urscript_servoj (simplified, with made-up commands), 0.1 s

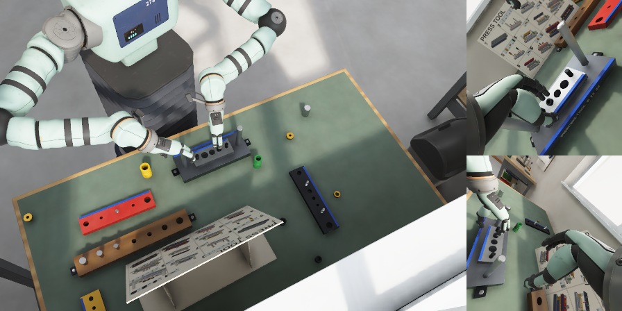R joints 69 81 -72 126 75 -42 49, 446 -178 199, 9 15 -99, 79 59 16, 69, tips 12 -2 104, 20 80 106, 6 81 105. L joints 66 35 -79 112 52 -80 94, 421 -12 73, 3 -2 -100, -88 48 -4, 35, tips 13 -15 104, 20 -63 105, 6 -64 106. Torso joints 325. Base. Camera 896 -439 1229, -30 33 -89, 68 73 4
right: servoj([1.1994, 1.4174, -1.2533, 2.1975, 1.3017, -0.7291, 0.8617])
right: rq_move(36)
right: set_thumb([0.012, -0.002, 0.104])
right: set_index([0.020, 0.080, 0.106])
right: set_middle([0.006, 0.081, 0.105])
left: servoj([1.1446, 0.6098, -1.3799, 1.9575, 0.9108, -1.3964, 1.6408])
left: rq_move(144)
left: set_thumb([0.013, -0.015, 0.104])
left: set_index([0.020, -0.063, 0.105])
left: set_middle([0.006, -0.064, 0.106])
set_torso([0.325])
set_base([0.000, 0.000, 0.0000])

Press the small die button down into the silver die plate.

right: servoj([1.1993, 1.4167, -1.2536, 2.1967, 1.3016, -0.7291, 0.8615])
right: rq_move(35)
right: set_index([0.020, 0.081, 0.106])
left: servoj([1.1392, 0.6271, -1.3785, 1.9371, 0.9026, -1.3557, 1.6057])
left: set_thumb([0.013, -0.015, 0.105])
left: set_index([0.020, -0.063, 0.106])
